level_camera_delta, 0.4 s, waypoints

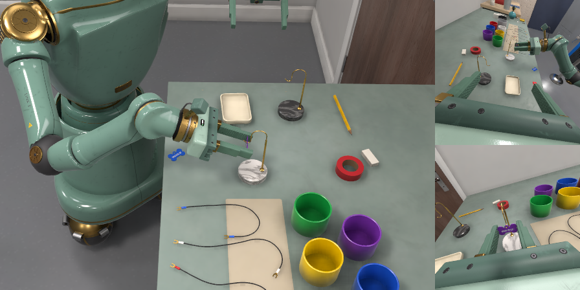R 91 826 779, 94 33 -4, -4 0 -100, 37. L 125 738 1094, 1 46 -89, -100 0 -1, 110. Camera 919, 3 73 68, 100 -4 0

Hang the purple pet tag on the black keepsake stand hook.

R499500500501501527497 L500500500
